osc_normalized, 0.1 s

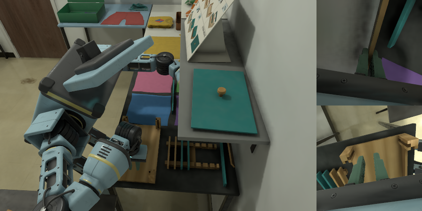R 352 -268 130, -1 -1 -100, -100 -5 1, 20. L 747 62 71, 57 3 -82, -82 -4 -57, 7. Base. Camera 531 -700 910, -12 71 -70, 99 14 -3

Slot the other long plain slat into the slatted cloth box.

[0.000, 0.000, 0.000, 0.000, 0.000, 0.000, 0.64, -0.047, -0.014, 0.015, 0.000, 0.000, 0.000, 1.00, 0.000, 0.000, 0.000]
